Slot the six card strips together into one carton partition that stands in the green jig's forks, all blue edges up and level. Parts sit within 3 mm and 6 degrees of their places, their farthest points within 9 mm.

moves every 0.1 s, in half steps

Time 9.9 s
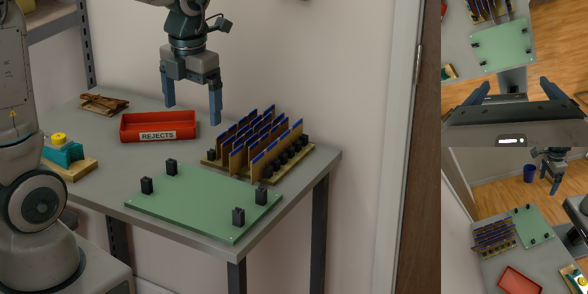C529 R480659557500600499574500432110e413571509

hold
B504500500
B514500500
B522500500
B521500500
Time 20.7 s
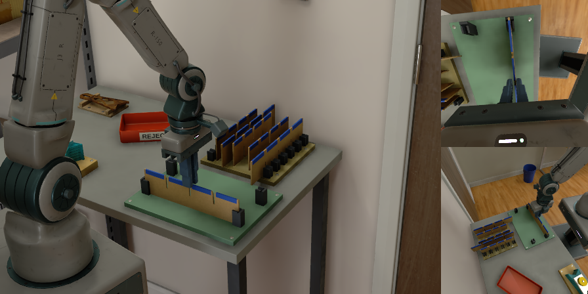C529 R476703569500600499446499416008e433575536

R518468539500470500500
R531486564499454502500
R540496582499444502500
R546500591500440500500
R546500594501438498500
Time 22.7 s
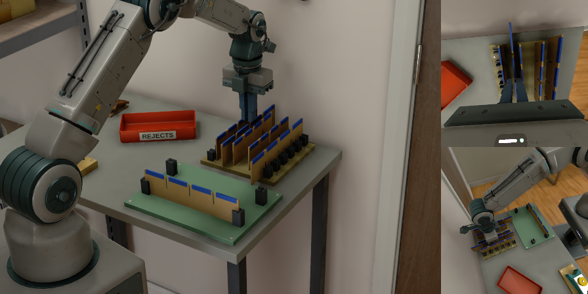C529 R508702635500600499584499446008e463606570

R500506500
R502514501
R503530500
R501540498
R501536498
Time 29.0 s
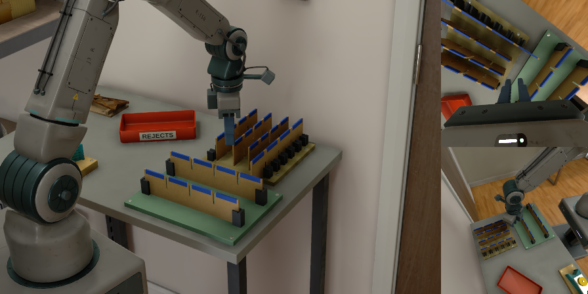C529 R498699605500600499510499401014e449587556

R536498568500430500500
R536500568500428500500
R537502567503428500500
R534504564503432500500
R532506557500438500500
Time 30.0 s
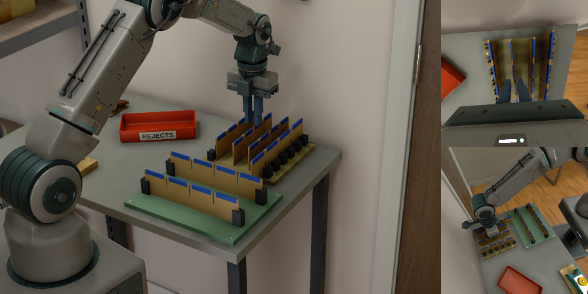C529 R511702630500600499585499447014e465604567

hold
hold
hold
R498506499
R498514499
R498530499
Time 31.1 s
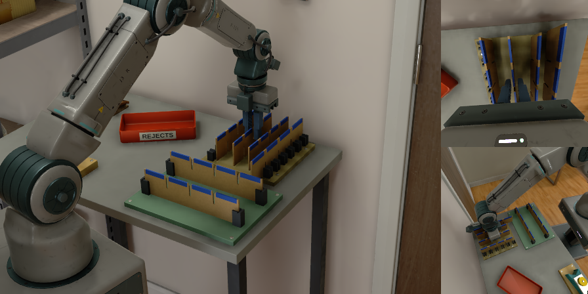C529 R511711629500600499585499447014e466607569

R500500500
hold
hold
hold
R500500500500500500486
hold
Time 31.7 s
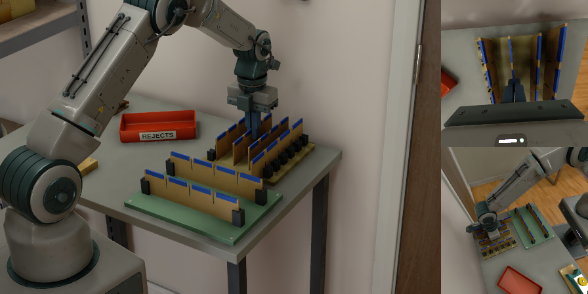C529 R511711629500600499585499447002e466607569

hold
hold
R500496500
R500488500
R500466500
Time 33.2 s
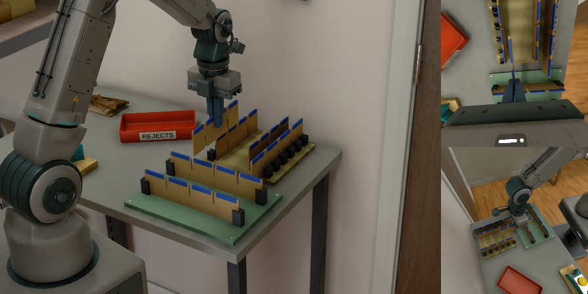C529 R488691605500600500584500446002e448583548

R426500420
R428502424
R431504429500502500500
R447508444
R469510466
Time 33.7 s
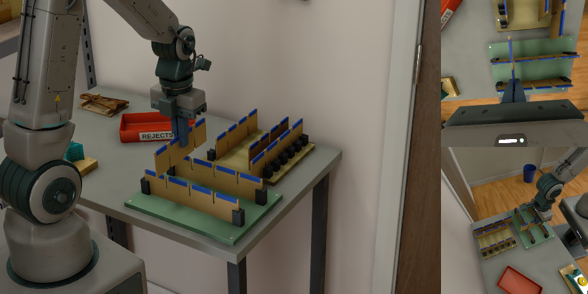C529 R470692587501600500584500445002e434575534

R487510485
R494506495
R498502499
hold
hold
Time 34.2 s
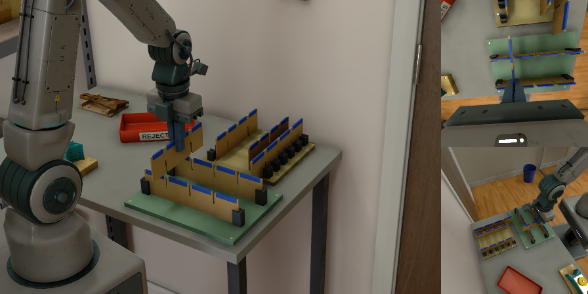C529 R469693586500600500584500445002e433574533

hold
R502504501499500502500
R503508502
R503518502
R500530500
R499538502
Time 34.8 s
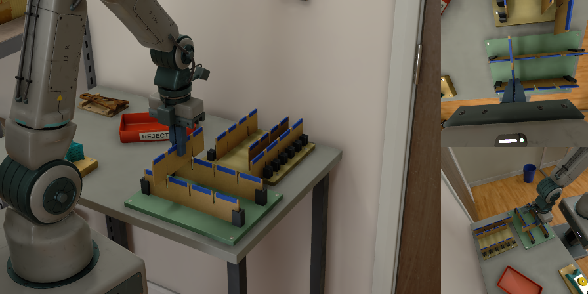C529 R470697586499600499584500445002e436576536

R499540502
R500542500
R500544497
R500542500
R500536500
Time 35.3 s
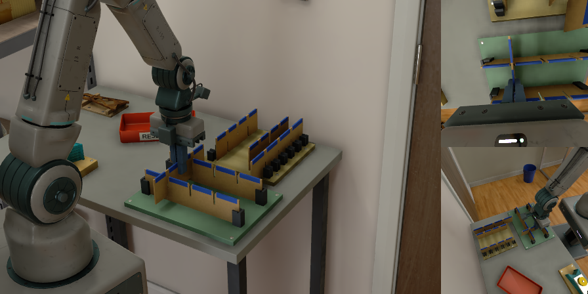C529 R470708586499600499584500445002e442579543

R500522500
R501512498
hold
R500508500
hold
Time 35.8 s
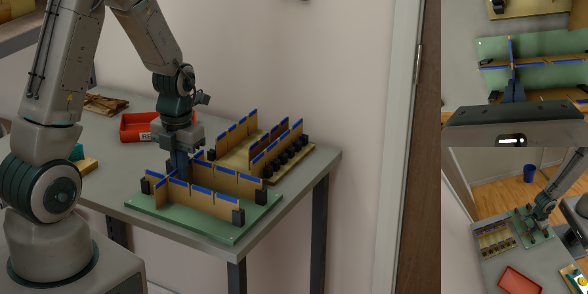C529 R470711586500600499584500445002e443580545

hold
R501506498499500502512
R501502498
R500496500
R500484500
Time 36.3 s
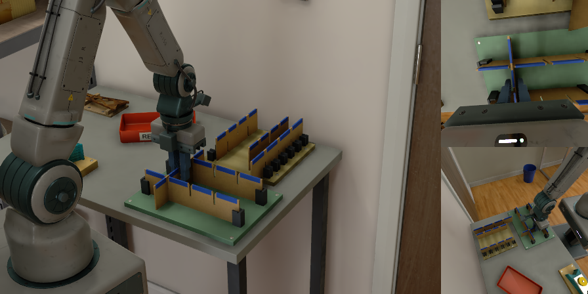C529 R470711586499600499584500445014e443580545

R502460501
R505442504
R517446513
R535464527500500500500
R559482545
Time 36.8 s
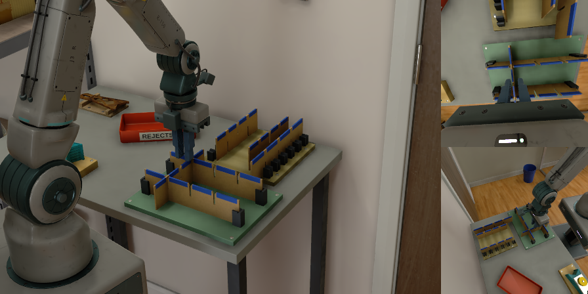C529 R474699589499600499584500445014e440578540

R574494555
R583500559
R586502562501500498500
R585502563e558542540
R585500563
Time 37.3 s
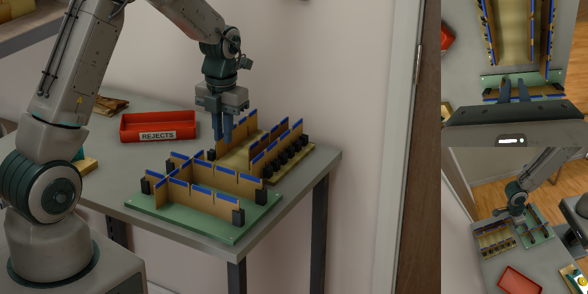C529 R495699606500600499584500445014e453587551

R586500562501502498500
R583502562
R576506559
R568510550
R546512533
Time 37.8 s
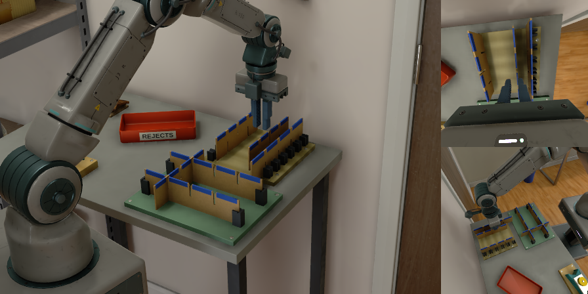C529 R517700621500600499583500445014e467602562

R523512516
R508508506
R502506501
hold
R500500500
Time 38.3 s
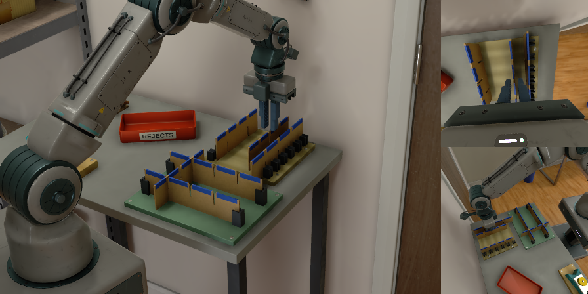C529 R520702624500600499583499445014e469605564

hold
hold
R500506500
R499516502
R499532502
R500540500
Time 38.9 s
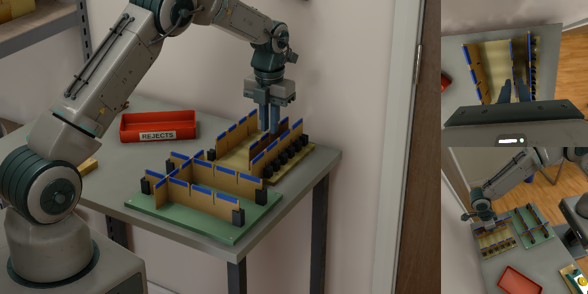C529 R520705624500600499583499445014e470606565

R500534500
R500522500
hold
hold
hold
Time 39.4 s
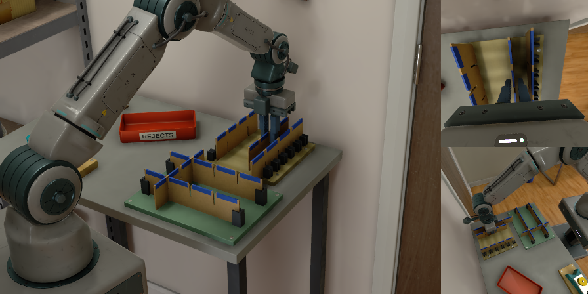C529 R520711624500600499583499445014e471609566

R498500499500500500486
hold
R500500500
hold
R500494500
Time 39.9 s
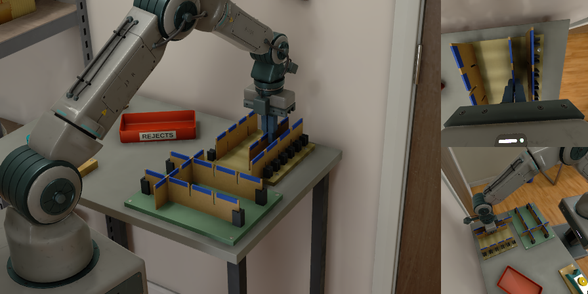C529 R520711624500600499583499445002e471609566

R500486500
R500468500
R500442500
R497426498
R493424492
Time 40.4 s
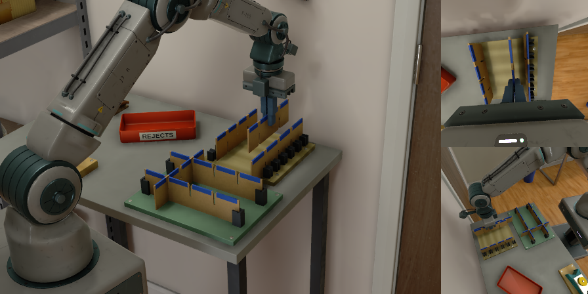C529 R520697624501600500583499445002e468604563

R481442475
R463466453
R445486434
R436494423
R432498417
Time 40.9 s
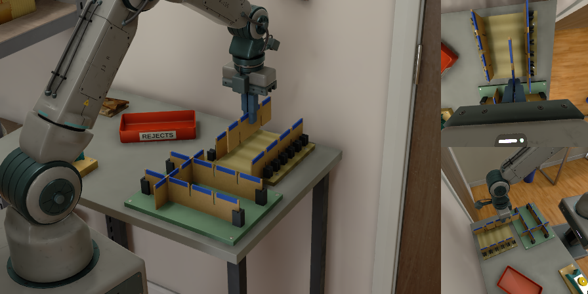C529 R507691608501600500583499445002e458590552

R432500415499498502500
R432500415
R431500416
R433500420
R439504425
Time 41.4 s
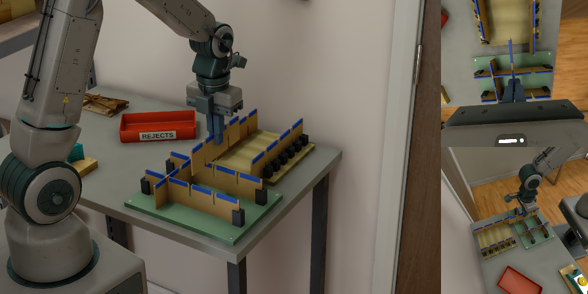C529 R488691586500600500584500445002e443578537

R452508440
R471510465
R487510485
R496508495499500502500
hold
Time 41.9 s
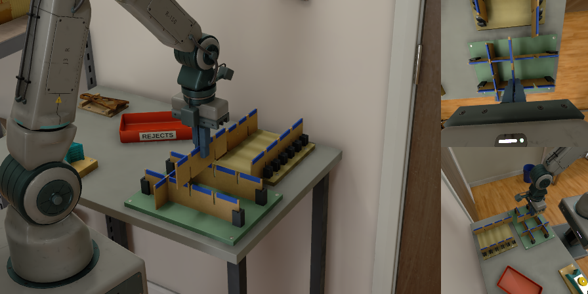C529 R482693578499600499584500445002e438575532

hold
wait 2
R500502500
R498508499
R498518499
R498528499
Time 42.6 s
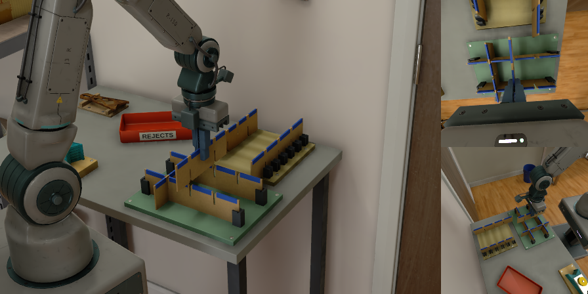C529 R482695578499600499584500445002e439576533

R500538500
R500542500
R498544499
R498544499
R500540500
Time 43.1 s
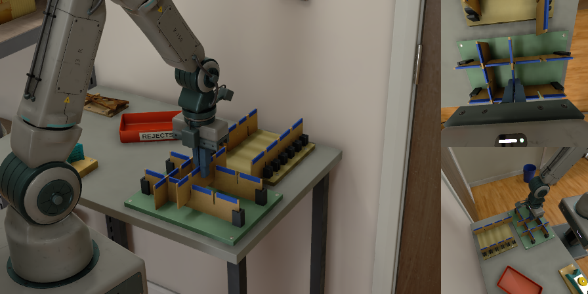C529 R482706578499600499584500445002e445579538

R500534500
R500524500
R501514498
R501508498
hold
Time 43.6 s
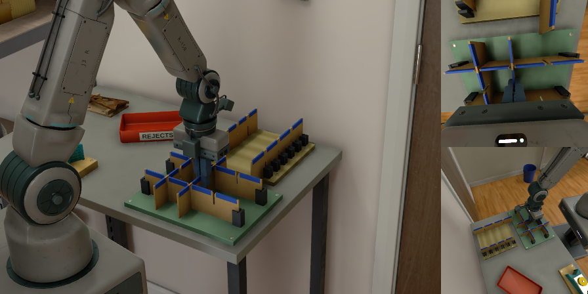C529 R482711578499600500584500445002e448581541

R500508500
hold
hold
R500506500499500502512
R500502500
R500498500
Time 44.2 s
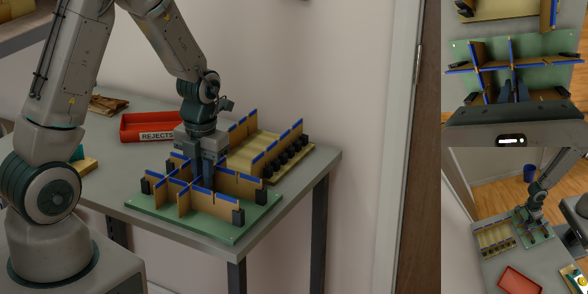C529 R482711578499600499584500445014e449581541

R500484500
R500462500
R502444504
R507446521
R512462540
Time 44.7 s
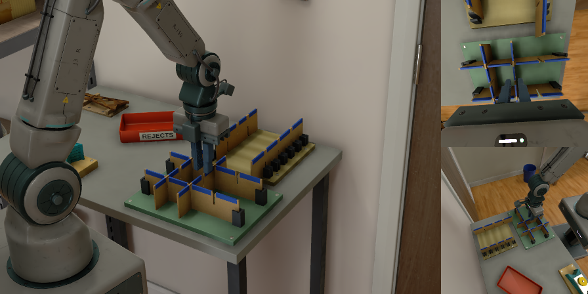C529 R483701580499600499584500445014e443578537

R523482566
R528494585501500498500
R531500597
R531500600
R533500598500502500500
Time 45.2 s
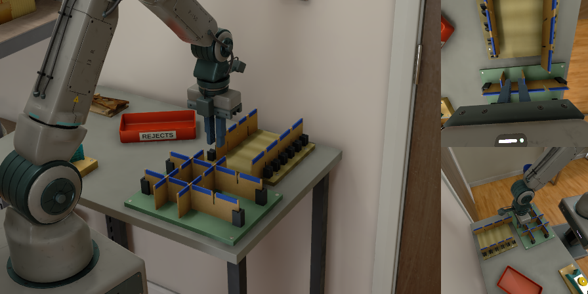C529 R490699603500600499584500445014e450584548

R533502599
R533502599
R531502597501500498500
R530504589
R525510575
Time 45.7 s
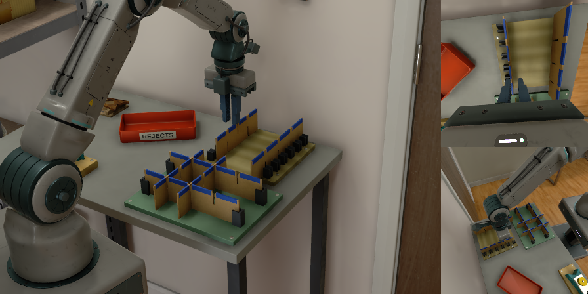C529 R499699629500600499583499445014e458598565

R518512549
R508512526
R503508510
R503506502
hold
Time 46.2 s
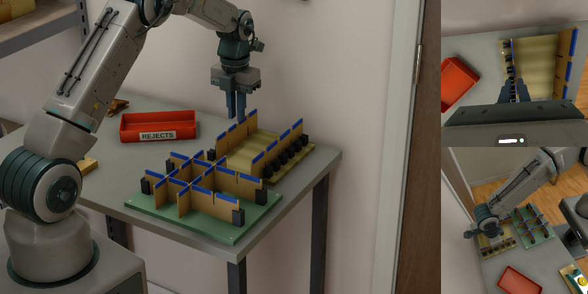C529 R501702636500600499583499445014e460604570

hold
hold
R501506498
R501516498
R501532498
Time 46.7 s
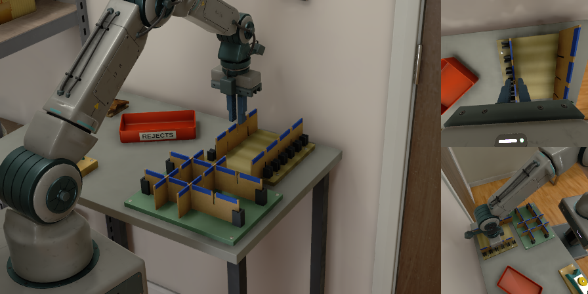C529 R502704636500600499583499445014e461604570

R501542498
R501536498
R500522500
R500510500
hold
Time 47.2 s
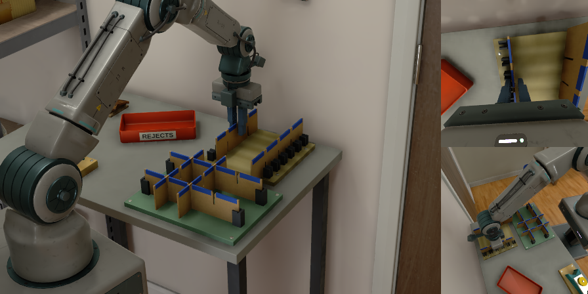C529 R502711636500600499583499445014e462607572

hold
hold
R500500500501500498486
hold
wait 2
R500496500
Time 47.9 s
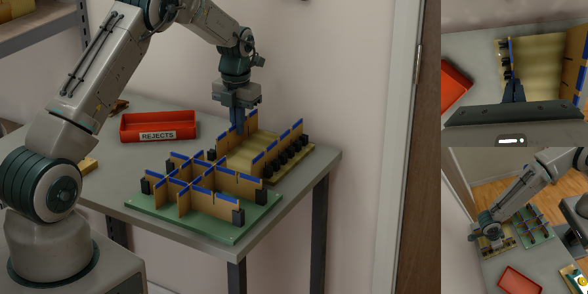C529 R502711636501600500583499445002e462607572

R500488500
R500468500
R498444499
R498428496
R499426492
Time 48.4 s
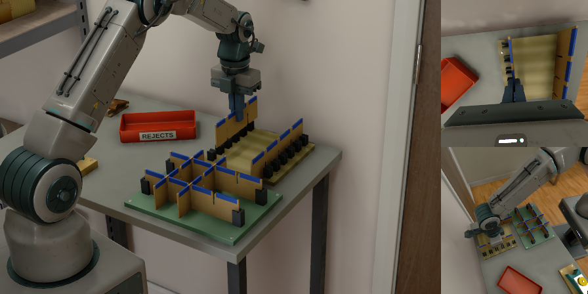C529 R502700635501600500583499445002e460602569

R498440476
R495462451499500502500
R492482423
R489494406
R490498399
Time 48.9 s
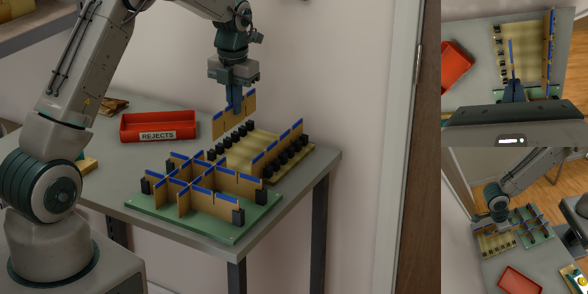C529 R500691620500600500583499445002e455591557

R491498394
R491498394
R490500396
R490500396499498502500
R490500396
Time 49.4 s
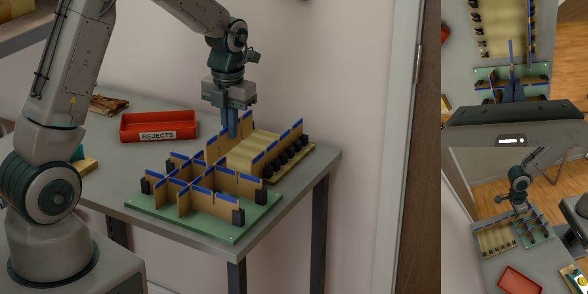C529 R497691591500600500584500445002e448580540

R490500401
R491504410
R493508431
R496510459497500500500
R501508483
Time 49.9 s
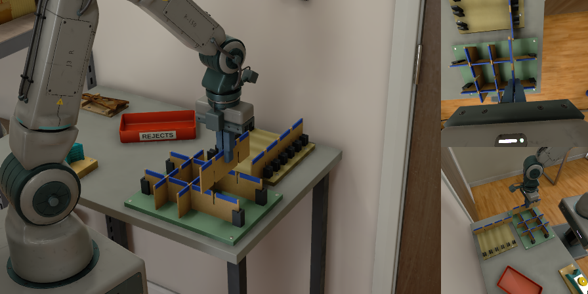C529 R495692571500600499584500445002e442576531

R499506494
hold
hold
hold
R500504500
R498508499503500500500
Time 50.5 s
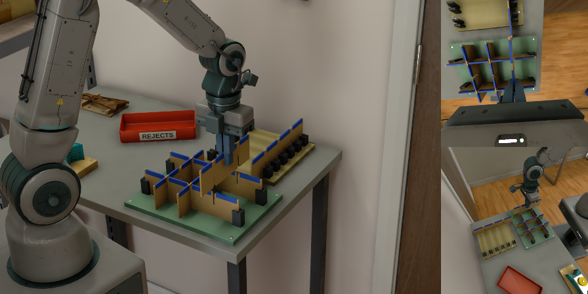C529 R494693570500600499584500445002e443576531

R497520500
R499530502
R500540500
R501544498
R498544499
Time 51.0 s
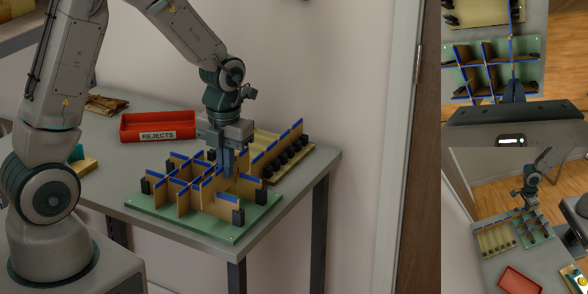C529 R494702570500600500584500445002e448578534

R498544499
R500542500
R500536500
R500524500
R498514499
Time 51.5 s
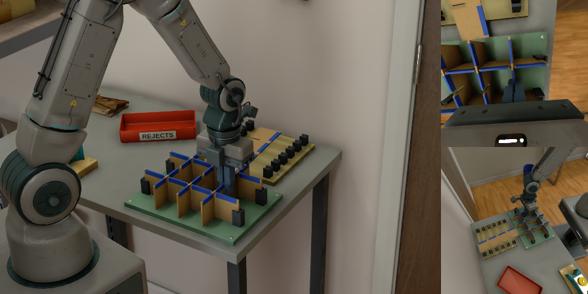C529 R494711570500600500584500445002e453582538

R498510499
hold
R498512499
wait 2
R500506497500500500512
R500502497
R498498499
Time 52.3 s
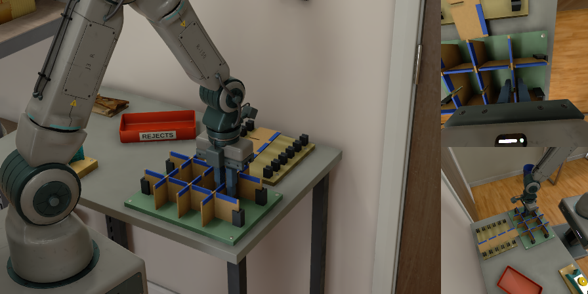C529 R494712570500600500584500445014e453582538

R500486500
R502464501
R504444505
R511444519
R523460536
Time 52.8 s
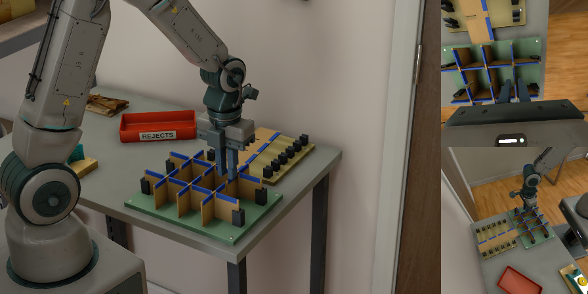C529 R496701572500600500584500445014e448579535

R540480559
R552494576
R558500585
R560500587e551540545
R558500585
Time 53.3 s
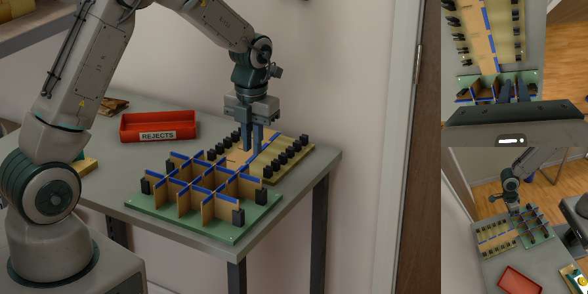C529 R511699594500600499584500445014e458586545

R558500585
R558500588
R558500585
R554504577501498498500
R547510567
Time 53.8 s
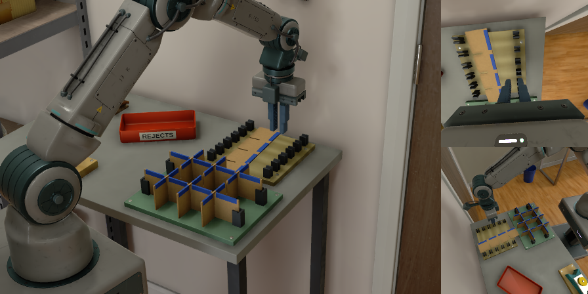C529 R526699616500600499584499446014e469601558

R531512544
R517512523
R505508509
R502506501
R500502500
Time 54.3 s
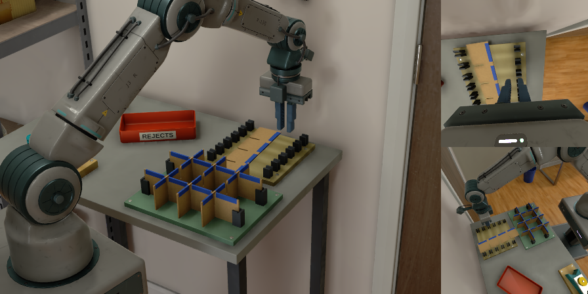C529 R529702621501600499584499446014e473608563

hold
hold
hold
R493500502500500500540
R482500507500500500540
R462504516500498500540
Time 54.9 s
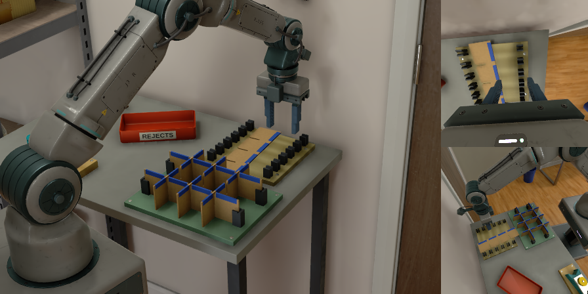C529 R527702622501600500584499446068e472607563

R442508526500496500515
R430522532500494500500
R431534530
R447540522499496502500
R466538514
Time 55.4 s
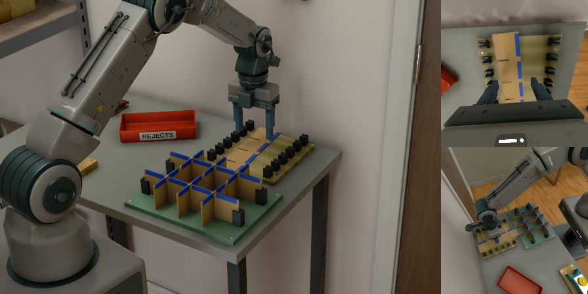C529 R511710629501600499586499450070e466606568

R485528506
R496516502
hold
hold
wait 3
R500502500
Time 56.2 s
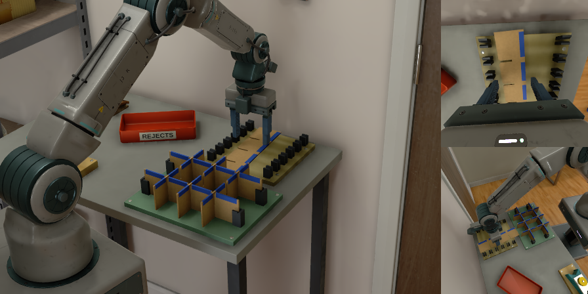C529 R510713630500600499587499450070e466608570

R500506500
R500516500
R500524500
R500528500
R500526500500498500500
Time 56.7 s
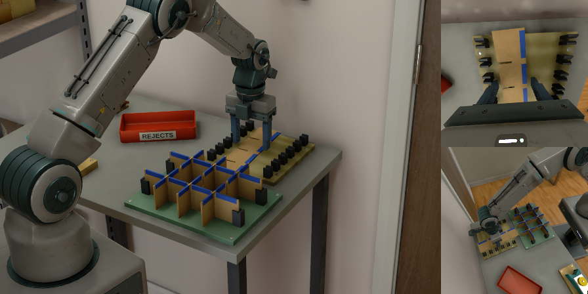C529 R510717630500600499587499450070e467610571

R500518500
R500508500
R500506500
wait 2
R500506500500500500497
hold
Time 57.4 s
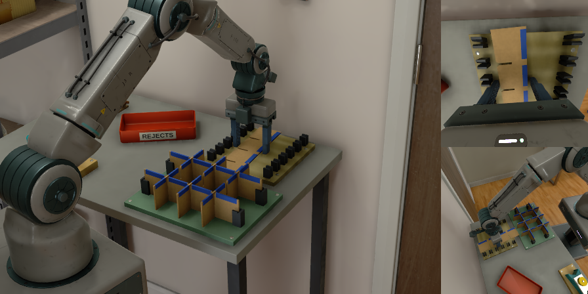C529 R510719630500600499587499451067e467611571

R500506500500500500497
R500506500500500500497
hold
R501506498500500500497
hold
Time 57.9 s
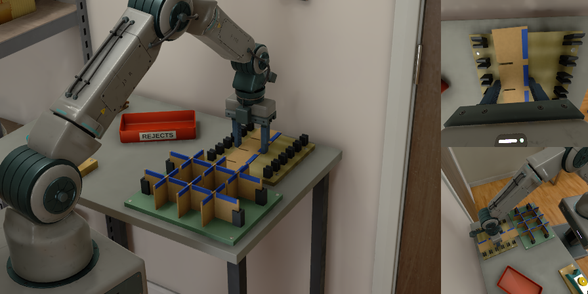C529 R510719630500600499587499451059e467611571

R501506498500500500497
hold
R500506500500500500497
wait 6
R500504500
R500498500
R500480500
R500454500
R500434500
